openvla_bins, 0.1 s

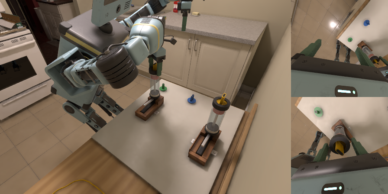R 47 -136 792, 3 76 65, 42 57 -70, 72. L 216 -403 900, 4 77 64, -21 63 -74, 110. Base. Camera 657, -4 -76 -64

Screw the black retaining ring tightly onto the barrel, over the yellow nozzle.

128 128 128 127 96 100 168 128 128 128 128 128 128 255 128 128 128
